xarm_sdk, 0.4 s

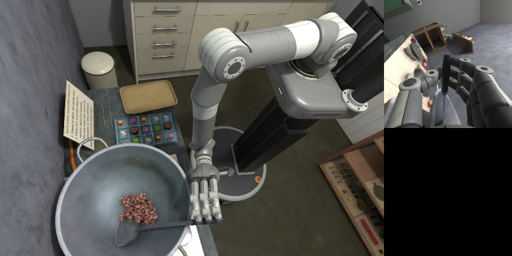R 432 446 272, 10 97 20, 40 -23 89, 9, tips 0 -22 175, 30 11 178, 0 11 178, -30 11 178. Base. Camera 615 505 950, -21 -47 -86, -98 11 18
arm.set_servo_cartesian([431.8, 446.5, 272.3, 77.1, -24.4, 179.4])
arm.set_gripper_position(53)
arm.move_thumb(0.0, -21.7, 175.1)
arm.move_index(30.3, 11.5, 177.7)
arm.move_middle(0.0, 11.1, 177.8)
arm.move_ring(-30.3, 10.6, 177.5)
base.move(0.0, 0.0, 0.0)

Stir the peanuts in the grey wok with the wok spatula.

arm.set_servo_cartesian([490.8, 414.0, 336.1, 83.5, -35.2, 179.7])
arm.set_gripper_position(0)
arm.move_thumb(0.0, 7.0, 161.5)
arm.move_index(30.3, -4.1, 171.0)
arm.move_middle(0.0, -5.1, 170.9)
arm.move_ring(-30.3, -4.5, 171.1)
